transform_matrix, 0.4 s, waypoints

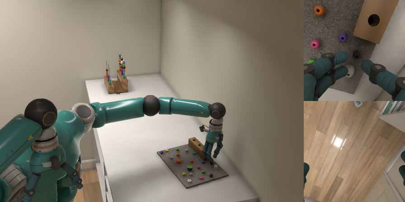R 279 -284 1166, -1 0 -100, 47 88 0, 126, tips 0 -75 146, 12 74 147, -12 74 147. L 602 473 855, -1 -1 -100, 54 84 -2, 18, tips 0 18 145, 12 -17 147, -12 -16 147. Base. Camera 731 -890 1772, -27 86 -43, 96 30 0
right matrix: -0.882 0.471 -0.007 0.279 0.471 0.882 0.000 -0.284 0.006 -0.003 -1.000 1.166; gripper: 0.126; thumb: 0.000 -0.075 0.146; index: 0.012 0.074 0.147; middle: -0.012 0.074 0.147
left matrix: -0.844 0.536 -0.011 0.602 0.536 0.844 -0.011 0.473 0.004 -0.015 -1.000 0.855; gripper: 0.018; thumb: 0.000 0.018 0.145; index: 0.012 -0.017 0.147; middle: -0.012 -0.016 0.147
base: 0.000 0.000 0.000

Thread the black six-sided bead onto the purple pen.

right matrix: -0.882 0.471 -0.007 0.278 0.471 0.882 0.001 -0.284 0.006 -0.003 -1.000 1.166
left matrix: -0.840 0.543 -0.015 0.604 0.543 0.840 -0.011 0.479 0.006 -0.017 -1.000 0.825; middle: -0.012 -0.017 0.147
